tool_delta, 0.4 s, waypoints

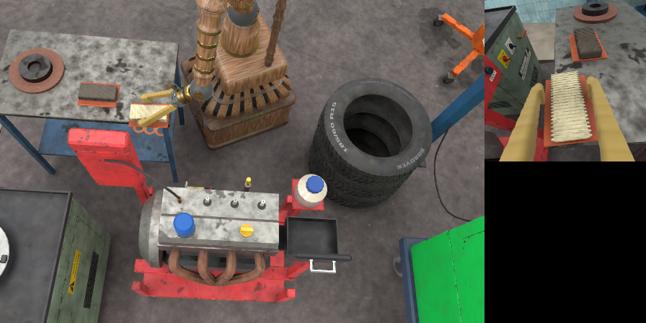R -301 1631 902, -79 62 1, 0 0 100, 100. Camera 1678, 7 92 38, 100 -8 0

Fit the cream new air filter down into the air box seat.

R494500512500500500500
